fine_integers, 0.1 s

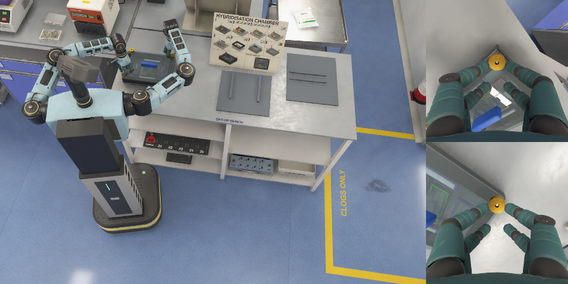R 543 -405 90, 0 0 -100, 34 -94 0, 21, tips 18 -19 131, 19 19 131, -19 18 131, -19 -18 131. L 455 -131 91, 0 0 -100, 85 52 0, 21, tips 19 19 131, 19 -19 131, -19 -18 131, -19 18 131. Base. Camera -905 -412 1660, 48 -8 -88, -12 -99 3
54349,-40534,9045,30935,5467,7,2106,1847,-1874,13108,1857,1852,13082,-1857,1832,13084,-1857,-1816,13111,45455,-13062,9071,-15310,-27416,0,2142,1871,1892,13122,1857,-1871,13118,-1857,-1799,13091,-1857,1844,13113,0,0,0

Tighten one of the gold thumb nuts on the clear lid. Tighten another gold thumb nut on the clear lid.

55026,-41347,8943,27809,14640,-1,2121,1886,-1869,13104,1857,1921,13110,-1857,1863,13093,-1857,-1849,13121,46191,-12235,8949,-6222,-30762,-12,2163,1834,1929,13059,1857,-1922,13118,-1857,-1838,13072,-1857,1872,13096,-1,-12,1
